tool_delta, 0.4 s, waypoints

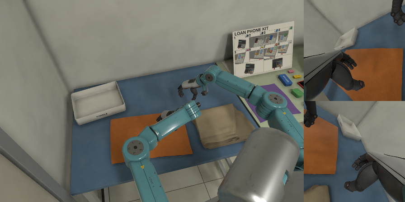R 148 868 794, 0 100 0, -86 0 51, 52, tips 15 14 124, 21 80 125, 4 80 125. L 38 869 605, 0 100 0, 86 0 -50, 51, tips 15 -14 124, 21 -80 125, 4 -80 125. Base. Camera 1781, -4 75 66, 100 6 0

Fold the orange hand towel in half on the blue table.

R500500500500500500501t500500500i500500500m500500500 L500499500500500500501t500500500i500500500m500500500 B535471607
